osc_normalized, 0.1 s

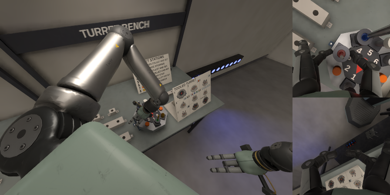R 372 -264 202, -3 6 -100, -51 86 6, 18, tips 0 -19 129, 23 102 129, 0 17 131, -23 102 129. L 397 273 119, 2 43 -90, 100 -2 1, 44, tips 0 31 144, 23 -89 140, 0 -31 147, -23 -79 145. Base. Head 32 50. Camera 120 40 751, 54 35 -77, 54 -84 0

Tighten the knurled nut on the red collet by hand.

[0.000, 0.000, 0.000, 0.000, 0.000, 0.000, 0.71, 0.000, 0.000, 0.000, 0.000, 0.000, 0.000, 0.000, 0.000, 0.000, 0.000, 0.000, 0.000, 0.000, 0.002, 0.002, -0.099, 0.000, 0.001, 0.29, 0.000, 0.008, 0.003, 0.000, -0.012, -0.006, 0.000, 0.000, 0.000, 0.000, -0.033, -0.020, 0.000, 0.000, 0.000, 0.000, 0.000]
